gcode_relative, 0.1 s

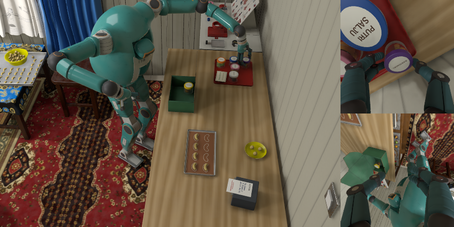R 335 -381 252, -3 61 -79, -79 -50 -35, 52, tips 0 -35 146, 12 34 147, -12 34 147. L 594 491 50, 26 13 -96, 18 97 18, 55, tips 0 39 146, 12 -36 147, -12 -31 146. Base. Camera 1277 -1428 1573, -39 58 -71, 83 55 0

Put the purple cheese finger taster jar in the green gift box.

T1 G91 G1 X0.0 Y0.0 Z0.0 A0.0 B0.0 C0.0 S52.2
T2 G91 G1 X0.0 Y0.0 Z0.0 A0.0 B0.0 C0.0 S38.2
T2 M100 (thumb) 0.0 -3.7 -1.9
T2 M100 (index) 0.0 3.1 -1.0
T2 M100 (middle) 0.0 2.6 -0.9
